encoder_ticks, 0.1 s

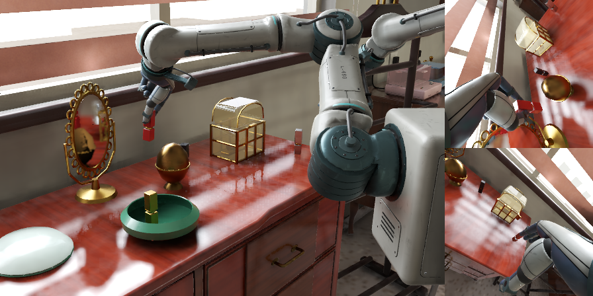R joints 153 3 39 91 -11 -39 12, 538 85 175, -1 -1 -100, 76 65 -1, 93, tips 15 -10 122, 21 103 119, 4 105 123, -13 105 119, -28 101 98. L joints 125 -13 -88 108 -109 95 28, 431 551 188, 12 41 -90, -96 27 -1, 2, tips 15 -29 122, 17 -58 122, 7 -32 70, -8 -29 65, -17 -31 56. Torso joints 685. Camera -671 431 508, 94 -4 -34, -4 -100 1
3789,2080,2490,3088,1918,1609,2187,93,15,-10,122,21,103,119,4,105,123,-13,105,119,-28,101,98,3471,1904,1044,3279,812,3128,2363,2,15,-29,122,17,-58,122,7,-32,70,-8,-29,65,-17,-31,56,685

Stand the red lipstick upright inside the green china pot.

3790,2080,2490,3089,1918,1610,2187,93,15,-10,122,21,103,119,4,105,123,-13,105,119,-28,101,98,3555,1898,1037,3350,705,3175,2258,0,17,-45,117,19,-44,117,7,-32,70,-8,-29,64,-16,-30,57,685
